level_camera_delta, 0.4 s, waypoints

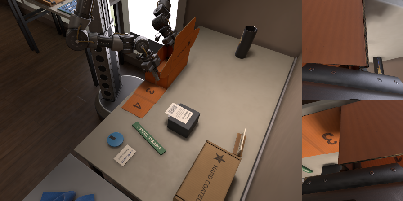R 48 821 865, 42 87 -25, 51 0 86, 2. L 185 801 1088, 60 75 -27, 53 -13 84, 15. Base. Camera 884, 1 76 65, 100 -1 0

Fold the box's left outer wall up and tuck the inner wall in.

R500505499500498499498 L506505498491497512514 B500500500
